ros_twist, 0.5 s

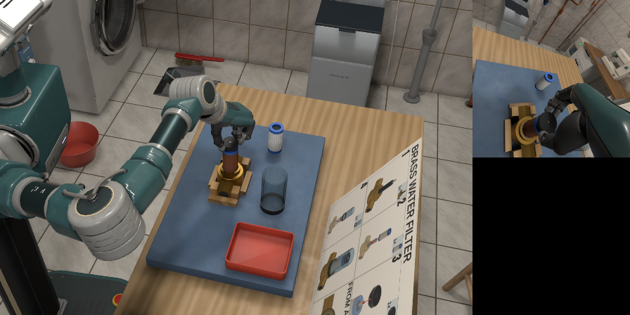R 489 91 168, 1 0 -100, 68 74 0, 30, tips 16 24 124, 24 69 126, 6 68 126, -10 42 58, -22 41 52. Camera 628 -850 1061, -9 70 -70, 99 15 1

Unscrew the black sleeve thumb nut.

twist: {linear: {x: 0.002, y: -0.001, z: 0.003}, angular: {x: -0.01, y: 0.00, z: 0.14}}
gripper: {position: 0.036}
thumb: {thumb_x: 0.002, thumb_y: -0.023, thumb_z: 0.004}
index: {index_x: 0.000, index_y: 0.016, index_z: 0.003}
middle: {middle_x: 0.000, middle_y: 0.015, middle_z: 0.004}
ring: {ring_x: 0.000, ring_y: -0.002, ring_z: 0.000}
little: {little_x: 0.000, little_y: 0.000, little_z: 0.000}
